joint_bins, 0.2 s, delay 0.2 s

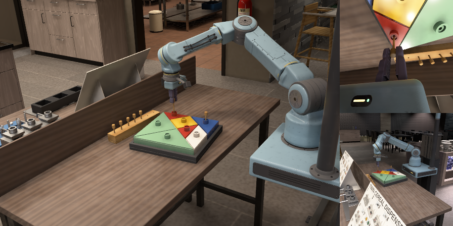R joints 32 64 77 96 143 -90 -95, 587 87 928, -1 1 -100, 1 100 1, 11. Torso joints 502. Base. Camera -274 1289 1530, 54 -74 -41, -82 -57 -4

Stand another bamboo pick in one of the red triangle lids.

128 130 127 129 126 130 128 2 128 128 128 128
